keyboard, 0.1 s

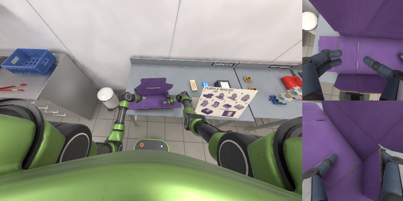R 117 911 495, -63 51 58, 49 -33 81, 76, tips 0 -47 145, 12 46 146, -12 45 147. L -118 843 442, -2 89 45, 100 1 1, 46, tips 0 32 130, 12 -30 130, -12 -31 131. Base. Camera 944, 0 90 44, 100 0 0

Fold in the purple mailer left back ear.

R> x15 L> a10 r11 w10 i2 x1
